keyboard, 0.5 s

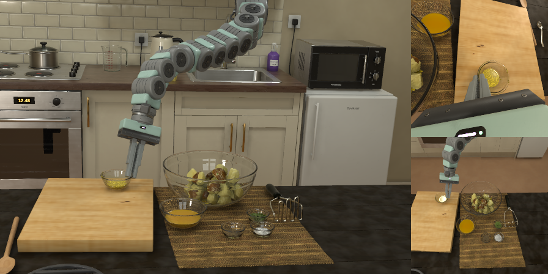R -184 550 1547, -14 87 -47, -92 -29 -27, 5. Base. Camera 620, 1 27 96, 100 -4 0

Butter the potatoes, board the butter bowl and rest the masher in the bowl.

> z13
